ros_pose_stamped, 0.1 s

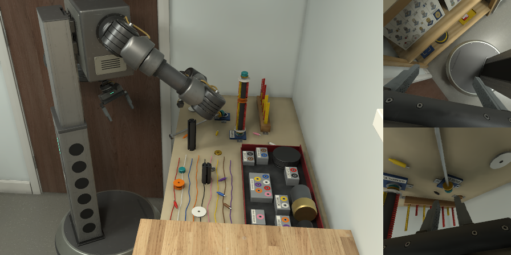R 501 -92 878, 68 13 -72, -25 97 -7, 30. L 134 105 807, 30 -34 -89, -95 -18 -25, 110. Base. Camera -273 -1612 1814, 35 77 -53, 91 -41 1
right_pose: {position: {x: 0.5007, y: -0.0921, z: 0.8777}, orientation: {x: -0.131, y: 0.918, z: 0.017, w: 0.375}}
right_gripper: {position: 0.0300}
left_pose: {position: {x: 0.1338, y: 0.1052, z: 0.8073}, orientation: {x: 0.732, y: -0.639, z: 0.233, w: 0.032}}
left_gripper: {position: 0.1100}
base: {forward: 0.0000, left: 0.0000, turn_left: 0.000}

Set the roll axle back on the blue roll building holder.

right_pose: {position: {x: 0.4953, y: -0.0935, z: 0.8502}, orientation: {x: -0.088, y: 0.924, z: 0.034, w: 0.369}}
left_pose: {position: {x: 0.1340, y: 0.1054, z: 0.8072}, orientation: {x: 0.732, y: -0.639, z: 0.233, w: 0.032}}
